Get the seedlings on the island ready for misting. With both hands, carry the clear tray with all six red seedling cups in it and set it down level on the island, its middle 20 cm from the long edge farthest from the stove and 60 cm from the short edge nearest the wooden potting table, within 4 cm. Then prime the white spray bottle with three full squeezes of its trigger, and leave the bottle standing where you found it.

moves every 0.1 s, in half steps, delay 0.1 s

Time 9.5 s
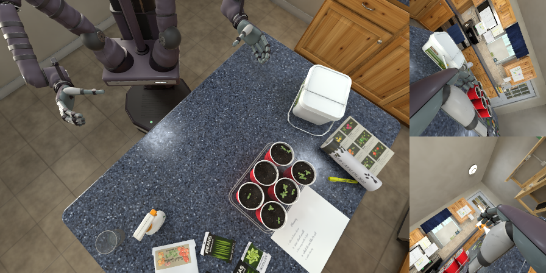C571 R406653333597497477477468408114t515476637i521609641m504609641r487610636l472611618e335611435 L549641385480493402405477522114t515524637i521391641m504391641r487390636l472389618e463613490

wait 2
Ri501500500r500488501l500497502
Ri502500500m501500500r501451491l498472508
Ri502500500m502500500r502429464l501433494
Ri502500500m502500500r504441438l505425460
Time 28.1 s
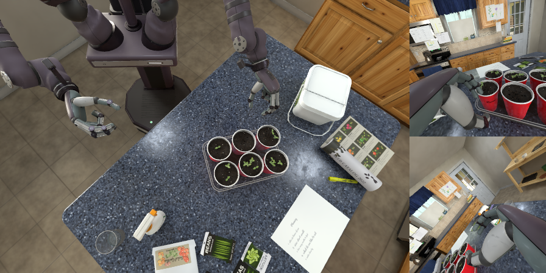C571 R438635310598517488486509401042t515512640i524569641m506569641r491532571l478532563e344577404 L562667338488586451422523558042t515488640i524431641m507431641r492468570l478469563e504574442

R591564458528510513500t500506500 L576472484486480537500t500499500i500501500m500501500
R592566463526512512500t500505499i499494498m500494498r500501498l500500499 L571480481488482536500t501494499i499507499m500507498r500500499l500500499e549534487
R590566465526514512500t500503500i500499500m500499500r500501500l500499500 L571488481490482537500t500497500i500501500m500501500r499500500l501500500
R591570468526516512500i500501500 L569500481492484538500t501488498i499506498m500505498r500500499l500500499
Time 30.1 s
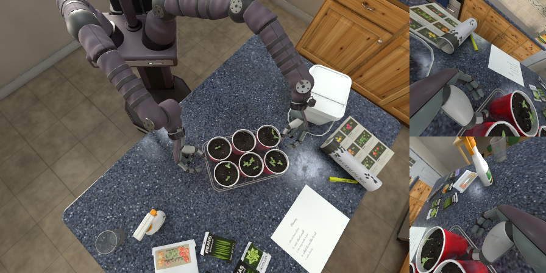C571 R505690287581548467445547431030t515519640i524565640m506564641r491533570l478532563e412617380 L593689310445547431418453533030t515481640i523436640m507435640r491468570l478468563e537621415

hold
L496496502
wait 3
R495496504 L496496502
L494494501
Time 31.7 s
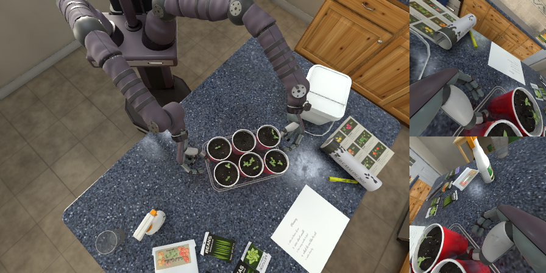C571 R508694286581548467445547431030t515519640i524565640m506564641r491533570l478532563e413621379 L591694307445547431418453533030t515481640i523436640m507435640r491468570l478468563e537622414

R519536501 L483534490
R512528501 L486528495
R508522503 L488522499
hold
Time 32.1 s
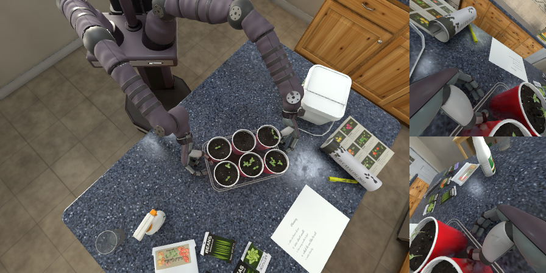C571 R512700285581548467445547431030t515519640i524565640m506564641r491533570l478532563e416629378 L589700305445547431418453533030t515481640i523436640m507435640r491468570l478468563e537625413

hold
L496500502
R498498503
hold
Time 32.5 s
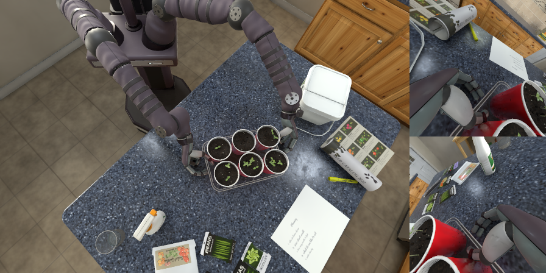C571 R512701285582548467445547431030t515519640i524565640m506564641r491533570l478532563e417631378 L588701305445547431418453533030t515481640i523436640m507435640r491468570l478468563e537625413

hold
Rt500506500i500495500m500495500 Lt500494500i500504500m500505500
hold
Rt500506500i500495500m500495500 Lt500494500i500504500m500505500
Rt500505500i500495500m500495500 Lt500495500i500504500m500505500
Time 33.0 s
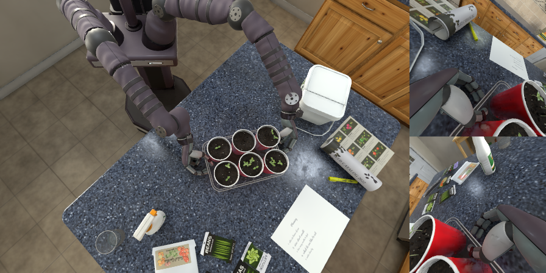C571 R512702285582548467445547431021t516524640i524560640m506560641r491533570l478532563e417631378 L588701305445547431418453533021t515475640i523439640m506440641r491468570l478468563e537625413

Rt499500500i500495500m500495500 Lt500496500i500504500m500505500
Ri500495500m500495500 Lt500496500i500504500m500505500
Ri500495500m500495500 Lt500501500i500504500m500505500
Ri500495500m500495500 Li500504501m500505500
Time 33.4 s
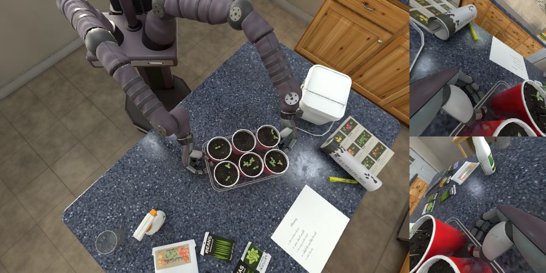C571 R512701285581548467445547431014t515524640i524554641m506554641r491533570l478532563e417631378 L588701305445547431418453533012t515472640i523444640m506446641r491468570l478468563e537625413

Ri500495500m500495500 Li500504501m500505500
Ri500495500m500495500 Li500505500m500500499
Rt501510498i499496498m500497498r500500499 Lt500492498i500504498m500504498r500500499l500500499
Rt502526492i497490494m499490493r500500497l500500497 Lt502476492i498511494m499511494r500499497l500499497
Rt504540484i495483490m499484489r500500496 Lt503463485i496518491m499517491r500500496l500500497
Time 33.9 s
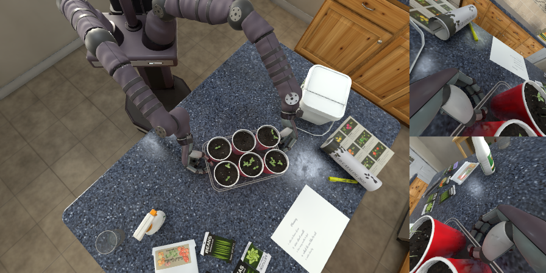C571 R512702285581548467444547432010t515524640i524550641m506548641r491533570l478532563e417631378 L589701305445548431418453533010t515474640i524448641m507449640r491468570l478468563e537625413

Rt504541482i495480489m499481488r500500496l500500497 Lt504460482i495520489m498520488r500500496l500500497
Rt503539483i495479489r500501496l500500497 Lt503461483r500500496l500499497
Rt502538484m500484491r500501496 Li495519490m495519490r500499496l500499497
Rm500486493r500501497l500501497 Lm497518490r500499497l500499497
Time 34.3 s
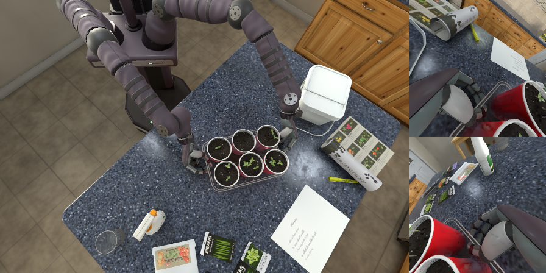C571 R512702285580549465442546433004t518528639i523549639m505546638r491533564l478532558e418631379 L589701305447549430417454531006t517471639i524449640m508451639r491467564l478467558e537624412

Rt500539483i498483491r500501497l500501497 Li495518491r500499497l500499497
Lm497516491r500499497l500499497
Rr500501497l500501497
Lm499515492r500499497l500499497
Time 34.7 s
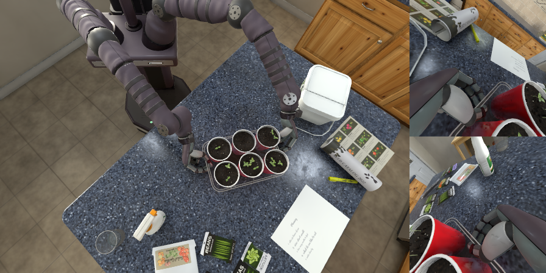C571 R512702285579549465442546433003t518528639i521548639m503545637r491534561l478533555e418631379 L589702306448549430417454530005t517471639i522450639m506452638r491466561l478466555e537624412

Rt499539483r500501497l499501498
R499492502502494494500 L494490501499506504500t501460482i498515493r499498498l499499498
R499482502506494495500 L496480499504506505500t501460482i498516492m502512495
R499472502508494496500t498539483r500501500l500502499 L496472499505506506500
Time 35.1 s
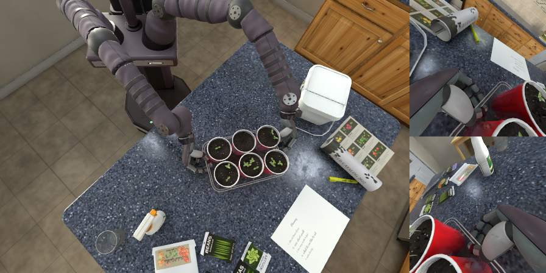C571 R512702285579550465442546433003t517528639i521548639m503545637r491536558l477534553e418631379 L589701306448549430417454530003t517471639i521451639m502455636r491465558l477465552e537624412

R497466500508494496500 L496464499507506508500
R498468503506492495500 L495468504505506506500
L496474505t501460481i498514493m496515494l500499500
Ri498484493 L498484503501508506500
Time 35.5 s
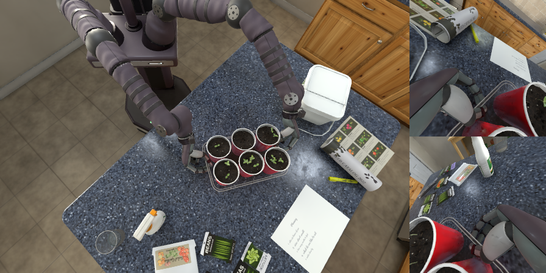C571 R512698285579552467441548435003t513528639i521548639m503546638r491536558l477536552e417631378 L589698305447551433417451528004t515471639i522452639m509452637r490464557l477465552e535621411

L496488502498508506500
L496492502497510508500
L495494504498508506500t504460481i498513494m495516492
R498496506t501540482i495486493m502488494
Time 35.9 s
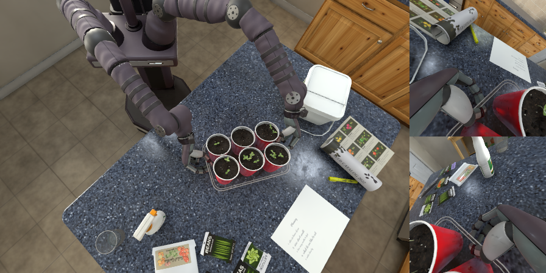C571 R512697285579552467441549436003t514528639i525547639m503545638r491536558l477536552e416630378 L589697305445551434418450529004t514471639i522452638m510451638r490464557l477464552e535622410

hold
R496496505502492497500 L493494502
R492494504504492498500 L488490506502506504500
R488490503508490499500e472514477 L479488512505504506500t504460481i497512495m495517492
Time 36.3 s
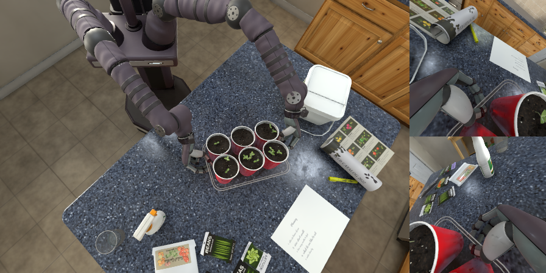C571 R512697285579552467441549436003t513528639i525548639m503546638r491536558l477536552e416630378 L589697305445551434419450529005t514471639i523452639m510452638r490464557l477464552e535622410

R482484501513488499500 L471482516510500507500
R476478499517486500500 L466478520514498508500t506460481i496516492
R471472499520484500500 L459474522517498510500
R468472499522482501500t508539483i494484492m503485491e459528468 L454472528520496510500
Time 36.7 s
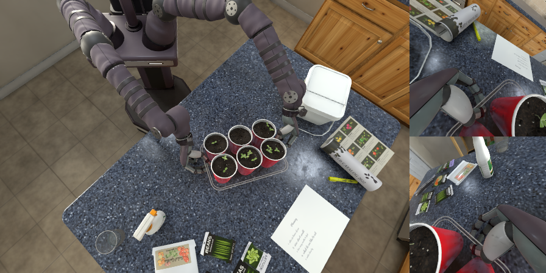C571 R510696285579555472442551437003t511529639i525548639m502547639r491536558l477536552e413631375 L586696307446553435419447524004t513471639i522452639m509451638r490464557l477464552e532616411

R461472499524478501500 L444472536522492511500
R452472497523476502500 L431472543522488511500
R441476496522474501500 L414476553517484510500
R434478499516472499500t507537483i500482491 L404480563511482508500
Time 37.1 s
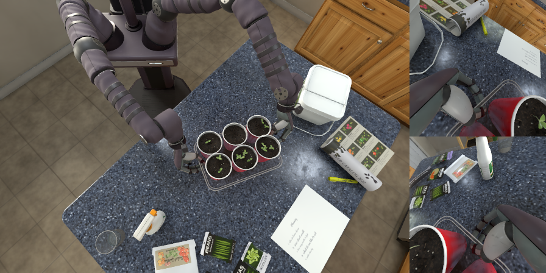C571 R504693284578561486445557439003t511530639i519549639m501548638r491536558l477536552e407634371 L578692313448559438420441511004t514471639i521451639m509451638r490464557l477464552e526605411

R431484499510470497500 L395488569507480508500
R430488501506468495500 L391492571504478505500
R432496502504468495500t502538482i492486493m504486493 L386496570501478506500
R434496501504468495500t505539482m504485492 L387498566499478504500
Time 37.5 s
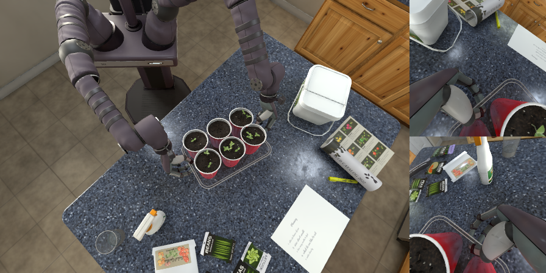C571 R493691284578563501453559435003t515529639i529547638m501547638r491536558l477536552e396632367 L562691323456561435421439497004t512470639i521452638m509451639r490464557l477464552e514588416

R442498502504470495500 L396500560499480504500
R449496502504474495500i493484492m503484491 L406500553500482503500
R455500504504476495500 L414500549500484503500
R455500504504478495500e460534483 L414502546500486503500
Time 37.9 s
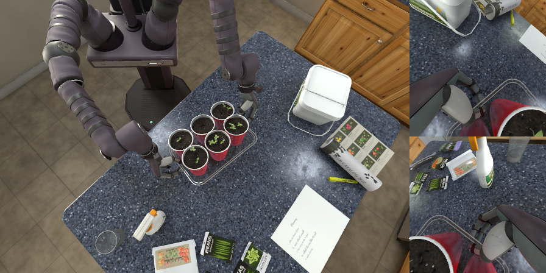C571 R483691284577563513463559428003t514530639i524548639m505548638r491536558l477536552e386632364 L546691333466561429422439485004t512470639i521452638m509451639r490464557l477464552e500578420

R455502504504478495500 L414504546498486503500
R456508505505478496500 L415508544498486503500t506462482m495518490
R459514505505480496500 L420514541498486503500
R466522505505482496500 L434522536499488502500
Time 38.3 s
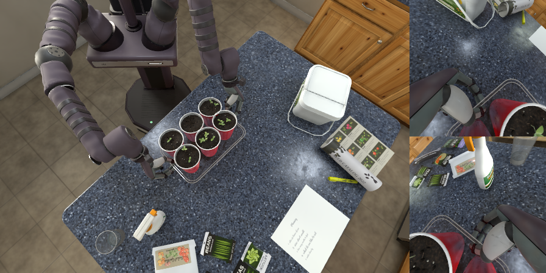C571 R476693285575563521472559424002t513530639i520548638m502548638r491536558l477536552e379635362 L533693340473561426425439476004t513470639i521452638m510451639r490464557l477464552e485573418

R474526505505486496500 L447526528499492502500
R482526504505490496500 L462526522499496502500
R488524506 L475524514498498503500
R492520504t505537483m503485493 L484520511
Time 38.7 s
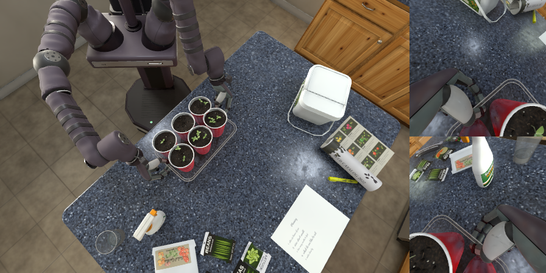C571 R471697285573563527478559423002t513530639i520548638m502547637r491536558l477536552e376638361 L524697345479562424427439470004t514470639i521452638m510451639r490464557l477464552e475573414

R496516505505496496500 L491518506
R496510505t503537483i500483492m503487495 L494512505t502461482m495517491
hold
hold
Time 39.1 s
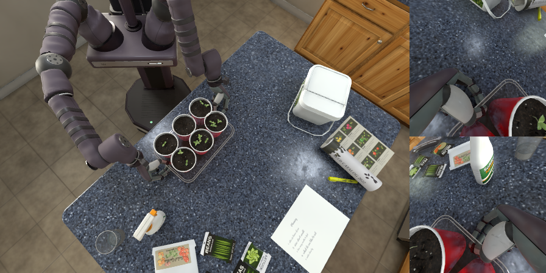C571 R471701285572563529479560423002t516530639i521548639m502546636r491536558l477536552e376641360 L523701346480562424428438469004t517471639i521452638m510452638r490464557l477464552e475574411

Rt498539482i494488494
Rt501539482i491485492m501486493 Lt500461482m496515492
hold
R496494502500500500500 L498494503499504502500
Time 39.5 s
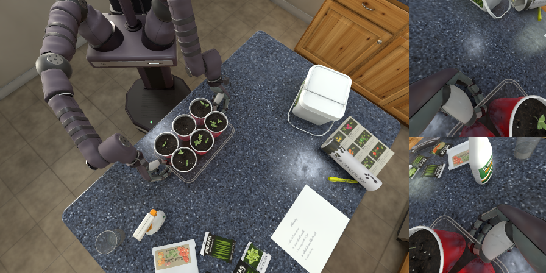C571 R471701285572563528478560423003t517530639i525549639m504546637r491536558l477536552e376641360 L523701346480562424428438469004t517471639i521452638m509452638r490464557l477464552e475574411

hold
Lt499461482
Rm499484492
R496494502500500500500 L498494503499504502500
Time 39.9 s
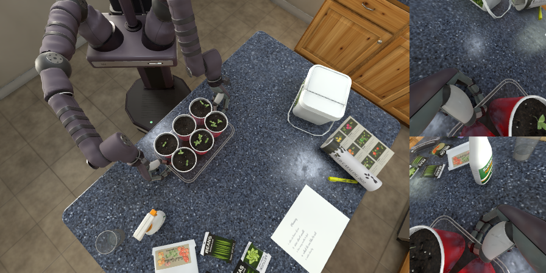C571 R471701285571565527476559423002t517530639i522547639m506546637r491536558l477536552e376640361 L523701346480562424428438469004t516470639i521452639m509451639r490464557l477464552e475574411

hold
Rm498483491 Lt498461482m496515493
hold
R498498503t502533486i498488494m498485491 L498498503498500499500t499466486i498515492m496514493
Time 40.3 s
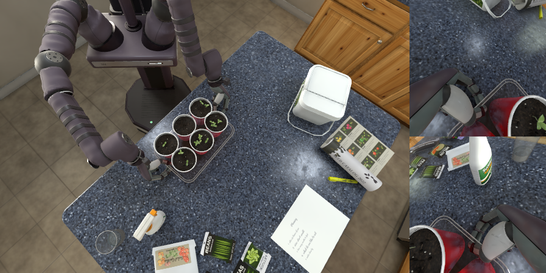C571 R471701285571566526475557422002t517530639i522547638m507546637r491536558l477536552e376639361 L523701346479563425428439468004t516470639i521452639m509451639r490464557l477464552e475574411

Rt501516495i500495498m500493497 Lt499483495i500507497m499506497
Rt501500500i500501500m501500500 L498500503497500500500t501500500i501499500m501499500
Rt500498500i500503500m500503500 Lt501502500i500497501m503497501
Rt500496499i500505500m500505500 L498498503t500504500i500495501m502494501
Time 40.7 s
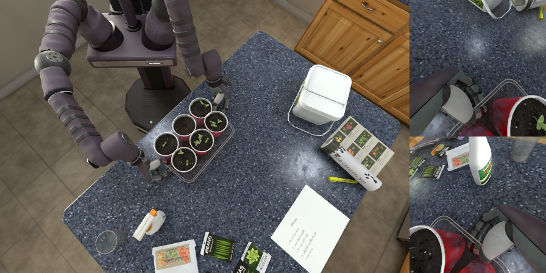C571 R471701285571566526475558422003t517529639i522547638m507546637r491536558l477536552e376639361 L523701346481564425428439467004t516471640i521452638m508452638r490464557l477464552e473574410

Rt499494499i500510501m500511501r500498504l500498503 Lt500506499i500490501m501489501r500502504l501502503
R496500502t498495500i501509501m500510502r500497507l500498505 Lt499505500i502493501m500491501r501503507l500502505
Rt498498501i501506502m500507503r500496508l500498505 Lt499502500i502495501m498495501r501504508l500502505
Rt499501501i501503501r500499507l500499506 Lt500499501r500501507l500501506
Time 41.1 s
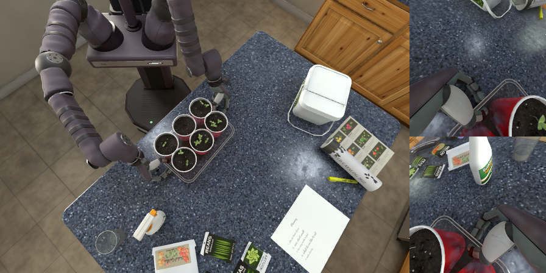C571 R471701285571565527476559422018t517523639i522556639m507557638r491534562l477534555e376640361 L523701346480562425428438468020t516477639i522443640m509442639r491466561l477466554e475574411

R496488499504496495500r500499505l500498505 L499488504497500498500t500498500r500501505l501501505
R491472496506494492500l500498504 L503474510495500496500i500499500m499500500r500500504l501502505
R478454489l500499502 L509456522
R467440481t499500500r500500501 L516442536
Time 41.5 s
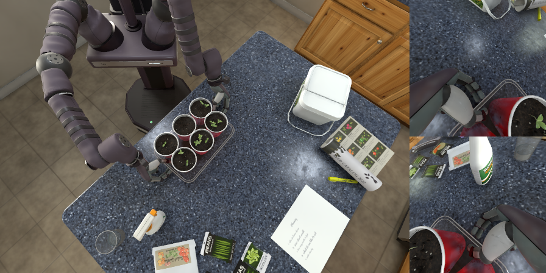C571 R470700285572563529479560423020t516524640i523559640m507559640r491532569l477532561e376641360 L523699346480562424427439469020t515476640i523441640m507441640r491468569l478468561e475573413

R462438477m499501500l500500501 L518440543
R462442477498500499500 L518444543
R469454482 L514458535
R473466485 L510468527
